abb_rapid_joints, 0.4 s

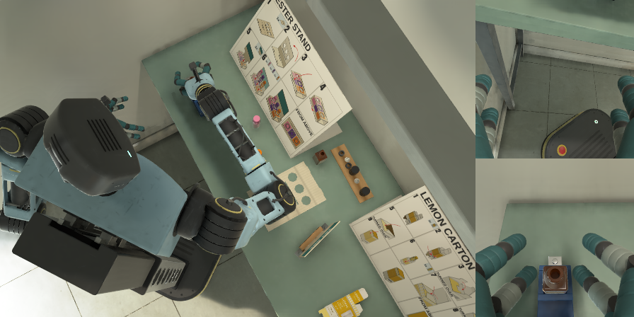R joints 27 23 -58 104 29 -47 97, 473 74 903, 46 64 -62, 81 -59 0, 51, tips 19 -34 131, 19 33 131, -19 26 133, -19 -26 133. L joints -46 -1 19 123 -117 61 -154, 290 210 808, 54 -54 -64, -55 -81 21, 112, tips 19 66 131, 19 -66 131, -19 -66 131, -19 66 131. Torso joints 759. Base. Camera 5 -304 2177, 22 10 -97, 43 -90 0
T_ROB_R: MoveAbsJ [26.7,22.7,-58.0,103.7,28.8,-46.6,97.3], vmax, fine, tool0;
T_ROB_R: g_MoveTo 50.9;
T_ROB_R: Set_thumb [18.6,-33.8,131.3];
T_ROB_R: Set_index [18.6,33.3,131.3];
T_ROB_R: Set_middle [-18.6,26.3,132.9];
T_ROB_R: Set_ring [-18.6,-26.3,132.6];
T_ROB_L: MoveAbsJ [-46.2,-1.2,18.6,123.0,-116.7,60.6,-154.4], vmax, fine, tool0;
T_ROB_L: g_MoveTo 111.7;
T_ROB_L: Set_thumb [18.6,66.1,131.0];
T_ROB_L: Set_index [18.6,-66.1,131.0];
T_ROB_L: Set_middle [-18.6,-66.1,131.0];
T_ROB_L: Set_ring [-18.6,66.1,131.0];
Set_torso [758.8];
Set_base [0.0,0.0,0.0];

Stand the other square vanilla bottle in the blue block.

T_ROB_R: MoveAbsJ [33.9,22.9,-54.1,114.3,33.9,-61.0,101.5], vmax, fine, tool0;
T_ROB_R: g_MoveTo 46.1;
T_ROB_R: Set_thumb [18.6,-31.6,131.3];
T_ROB_R: Set_index [18.6,31.2,131.3];
T_ROB_R: Set_middle [-18.6,32.2,131.9];
T_ROB_R: Set_ring [-18.6,-32.2,131.6];
T_ROB_L: MoveAbsJ [-46.1,-1.2,18.6,122.9,-116.8,60.6,-154.4], vmax, fine, tool0;
Set_base [-0.1,0.1,0.0];
